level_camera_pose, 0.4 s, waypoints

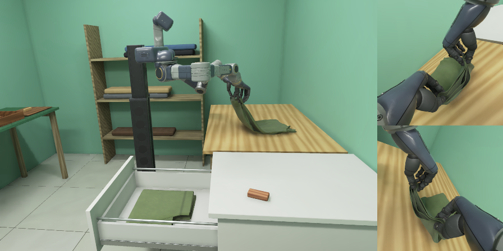R 311 338 1550, -1 100 7, 78 -3 63, 0, tips 16 38 124, 21 53 126, 4 53 125, -13 48 122, -27 49 109. L 286 339 1676, 1 100 -7, -96 3 28, 0, tips 15 -41 124, 22 -55 127, 4 -54 124, -13 -48 121, -28 -50 110. Base. Camera 747, -1 30 95, 100 4 0
R578584638499600507578497563000t500500500i500500500m500500500r500500500l500500500 L571585669501600493404503528000t500500500i500500500m500500500r500500500l500500500 B500500500

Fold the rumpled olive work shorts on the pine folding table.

R581583638499600507578497563000t504531485i498479491m501492496r500501500 L575584670501600493404503528000t504471486i498521490m500505497 B500499501
